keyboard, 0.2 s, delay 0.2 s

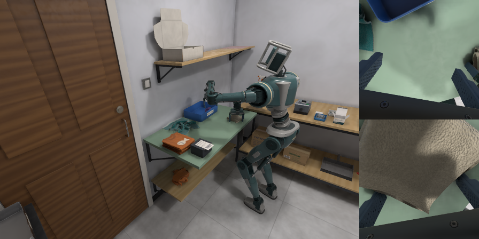R 499 794 1547, 0 100 0, 100 0 -8, 110. L 253 625 1559, 0 100 -1, 98 0 22, 110. Base. Camera 806, -3 43 90, 100 7 0

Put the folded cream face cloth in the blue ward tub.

-
